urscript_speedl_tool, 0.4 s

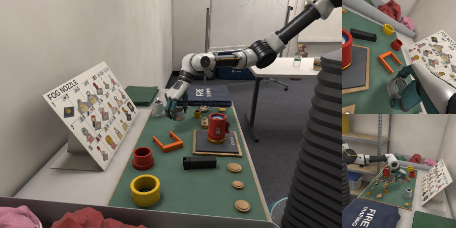R 22 407 881, 0 100 0, -70 0 -71, 55, tips 15 10 124, 24 79 125, 6 80 125, -10 43 56, -22 42 51. Base. Camera 490, -1 42 91, 100 2 0

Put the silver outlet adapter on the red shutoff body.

speedl(in_tool([0.167, -0.007, -0.137, 0.00, 0.01, -0.50]), a=5)
rq_move(149)
set_thumb([-0.002, -0.011, 0.003])
set_index([0.001, 0.005, 0.003])
set_middle([0.000, 0.003, 0.003])
set_ring([0.000, 0.000, 0.000])
set_little([0.000, 0.000, 0.000])
set_base([0.000, 0.000, 0.000])
